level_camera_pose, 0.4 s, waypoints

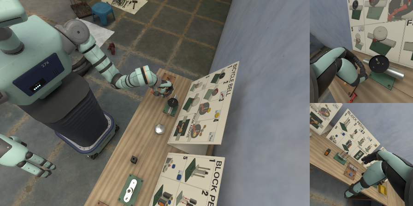R -261 405 58, 0 100 0, 84 0 -54, 81, tips 13 -10 103, 18 89 104, 3 90 105. L 115 660 403, 22 95 -25, -79 2 -61, 0, tips 14 -33 91, 16 -44 92, 5 -37 61. Base. Camera 751, 6 88 47, 100 -7 0
R435601264500600500584500446081t500500500i500500500m500500500 L529665351522595475421502439000t500500500i500500500m500500500 B500500500

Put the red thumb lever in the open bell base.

R435601265500600500584500446081 L524666355509595471402504481013t500511500i499486500m500500501
